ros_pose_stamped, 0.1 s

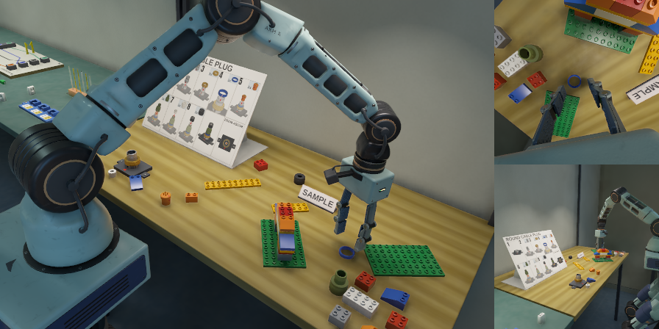R 490 -334 57, 0 1 -100, 42 91 1, 54. Base. Camera -255 -509 661, 73 45 -52, 56 -83 6
pose: {position: {x: 0.4901, y: -0.3337, z: 0.0575}, orientation: {x: -0.216, y: -0.976, z: -0.005, w: 0.001}}
gripper: {position: 0.0542}
base: {forward: 0.0000, left: 0.0000, turn_left: 0.000}

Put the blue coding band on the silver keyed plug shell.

pose: {position: {x: 0.4890, y: -0.3339, z: 0.0548}, orientation: {x: -0.216, y: -0.976, z: -0.005, w: 0.001}}
